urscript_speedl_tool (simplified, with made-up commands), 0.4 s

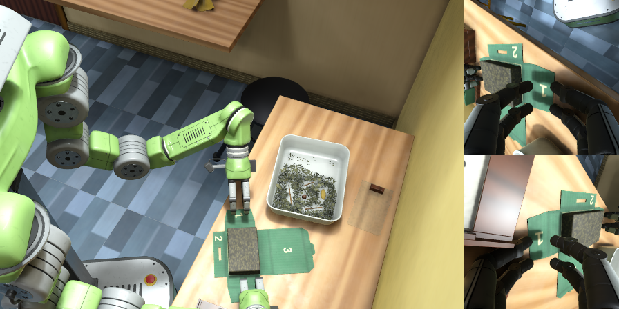R 42 1102 392, -3 80 60, -5 -60 80, 24, tips 18 -20 146, 18 20 147, -18 20 147, -18 -20 147. L 16 1103 645, 4 80 -60, -4 60 80, 23, tips 18 19 147, 18 -20 147, -18 -20 147, -18 20 147. Base. Camera 1907, 0 80 60, 100 0 0

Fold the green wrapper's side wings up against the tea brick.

right: speedl(in_tool([-0.001, 0.015, -0.001, 0.00, 0.00, 0.00]), a=5)
right: rq_move(199)
right: set_thumb([0.000, 0.000, 0.000])
right: set_index([0.000, 0.000, 0.000])
right: set_middle([0.000, 0.000, 0.000])
right: set_ring([0.000, 0.003, -0.001])
left: speedl(in_tool([0.000, -0.015, 0.000, 0.00, 0.00, 0.00]), a=5)
left: rq_move(198)
left: set_thumb([0.000, 0.003, -0.001])
left: set_index([0.000, 0.000, 0.000])
left: set_middle([0.000, 0.000, 0.000])
left: set_ring([0.000, 0.000, 0.000])
set_base([0.000, 0.000, 0.000])
